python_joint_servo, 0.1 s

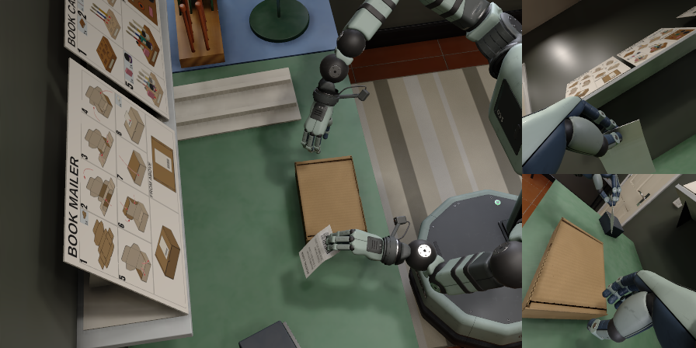R joints 129 34 43 98 24 -17 -65, 557 -126 142, 0 2 -100, 67 74 1, 36, tips 13 15 104, 18 64 105, 3 63 105, -11 64 102. L joints 108 40 20 107 -72 39 -85, 609 172 181, 80 -42 -43, -50 -5 -87, 0, tips 12 -35 103, 16 -42 105, 4 -44 105, -10 -45 101. Torso joints 619. Base. Camera 833 936 1653, -6 -55 -83, -98 21 -7
right.servo_j([2.254, 0.591, 0.745, 1.703, 0.410, -0.304, -1.129])
right.gripper.move(0.036)
right.move_thumb(0.013, 0.015, 0.104)
right.move_index(0.018, 0.064, 0.105)
right.move_middle(0.003, 0.063, 0.105)
right.move_ring(-0.011, 0.064, 0.102)
left.servo_j([1.892, 0.697, 0.357, 1.872, -1.261, 0.676, -1.482])
left.gripper.move(0.000)
left.move_thumb(0.012, -0.035, 0.103)
left.move_index(0.016, -0.042, 0.105)
left.move_middle(0.004, -0.044, 0.105)
left.move_ring(-0.010, -0.045, 0.101)
torso.move(0.619)
base.move(0.000, 0.000, 0.000)

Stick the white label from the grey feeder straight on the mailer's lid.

right.servo_j([2.252, 0.592, 0.745, 1.704, 0.409, -0.302, -1.130])
right.gripper.move(0.035)
right.move_index(0.018, 0.063, 0.105)
left.servo_j([1.818, 0.662, 0.477, 1.918, -1.258, 0.687, -1.586])
left.move_thumb(0.015, -0.045, 0.099)
left.move_index(0.017, -0.033, 0.102)
left.move_middle(0.004, -0.041, 0.103)
torso.move(0.620)
